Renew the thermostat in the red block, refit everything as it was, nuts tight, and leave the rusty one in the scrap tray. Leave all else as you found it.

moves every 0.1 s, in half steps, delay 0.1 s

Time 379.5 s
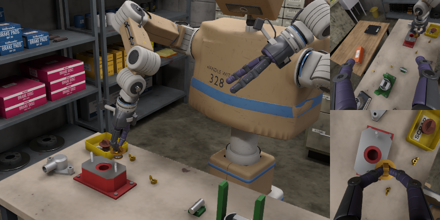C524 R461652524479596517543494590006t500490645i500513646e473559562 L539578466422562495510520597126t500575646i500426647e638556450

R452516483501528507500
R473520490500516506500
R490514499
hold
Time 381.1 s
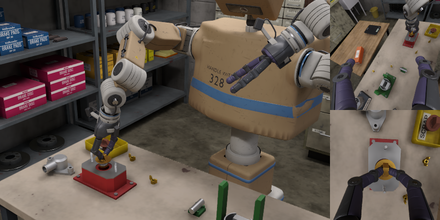C524 R452657520481596522560494580006t500490645i500513646e478569554 L540578466422562495510520597126t500575646i500426647e638556450

R499526504
R501522504
R501516504
R501508504
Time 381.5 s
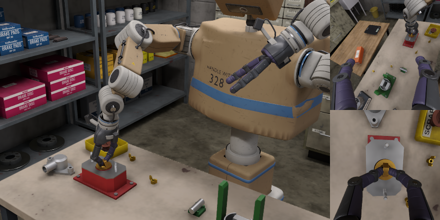C524 R452663520482596522560493579006t500490645i500513646e476573554 L539578466422562495510520597126t500575646i500426647e638556450

R501502504
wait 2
Rt500510496i500484493
Rt500499500i500499500
Rt500498500i500502500
Rt500496500i500504500
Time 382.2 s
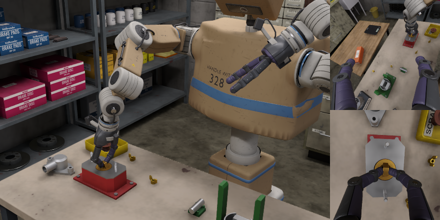C524 R452664520482596521560493580008t500489646i500513646e476574554 L540578466422562495510520597126t500575646i500426647e638556450

Rt500489500i500509500
Rt500488500i500510500
Rt500492500i500506500
Rt500498500i500502500
